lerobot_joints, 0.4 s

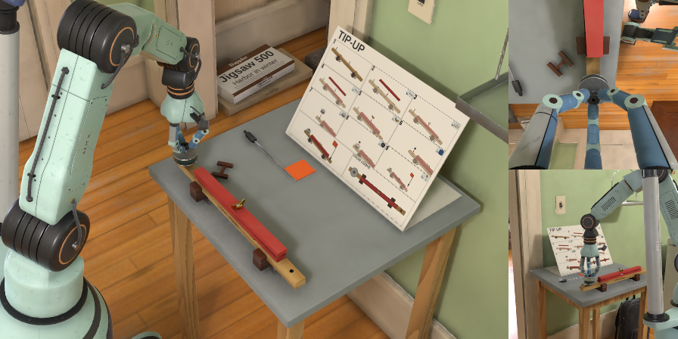R joints -44 12 113 -11 47 -114, 298 293 104, 0 0 -100, -97 25 0, 16, tips 0 -15 147, 14 9 146, -14 8 146. Torso joints 145. Base. Camera 1 -1025 1274, 24 69 -68, 94 -33 0
{"j1.pos": -44.1, "j2.pos": 12.5, "j3.pos": 112.9, "j4.pos": -11.3, "j5.pos": 46.8, "j6.pos": -114.2, "grip.pos": 11, "thumb_x.pos": 0.0, "thumb_y.pos": -14.8, "thumb_z.pos": 146.8, "index_x.pos": 13.8, "index_y.pos": 8.5, "index_z.pos": 145.9, "middle_x.pos": -14.5, "middle_y.pos": 8.2, "middle_z.pos": 146.3, "t1.pos": 145.1, "forward.pos": 0.0, "left.pos": 0.0, "turn_left.pos": 0.0}

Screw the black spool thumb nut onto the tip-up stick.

{"j1.pos": -44.1, "j2.pos": 13.1, "j3.pos": 113.1, "j4.pos": -11.5, "j5.pos": 45.9, "j6.pos": -113.8, "grip.pos": 1, "thumb_x.pos": 0.0, "thumb_y.pos": -11.3, "thumb_z.pos": 145.3, "index_x.pos": 10.4, "index_y.pos": 5.8, "index_z.pos": 144.0, "middle_x.pos": -10.8, "middle_y.pos": 6.0, "middle_z.pos": 144.5, "t1.pos": 145.1, "forward.pos": 0.0, "left.pos": 0.0, "turn_left.pos": 0.0}
